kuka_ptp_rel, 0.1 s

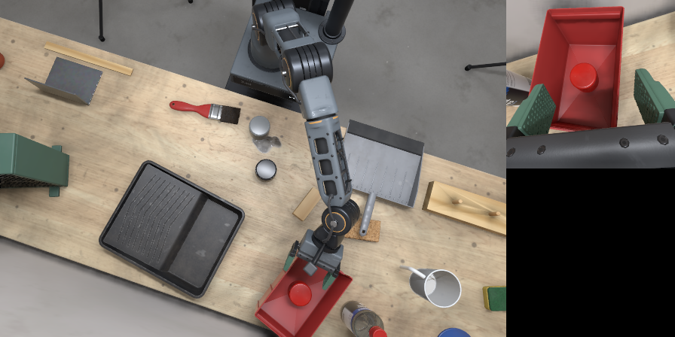R joints -32 42 67 -52 39 -108, 685 287 184, 79 -9 -61, -12 -99 -1, 94. Torso joints 498. Camera 628 126 1173, -15 -5 -99, -32 95 0

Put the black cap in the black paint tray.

PTP_REL {A1 0.26, A2 -4.15, A3 6.97, A4 -1.82, A5 -2.21, A6 2.14}
